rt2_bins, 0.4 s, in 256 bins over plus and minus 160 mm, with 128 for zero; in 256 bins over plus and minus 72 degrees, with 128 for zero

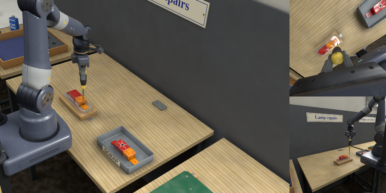R 350 133 248, 0 1 -100, -36 -93 -1, 31. Base. Camera -383 -1091 1136, 56 60 -57, 76 -64 8

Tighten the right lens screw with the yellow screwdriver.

0 131 128 126 128 127 141 204 128 128 128
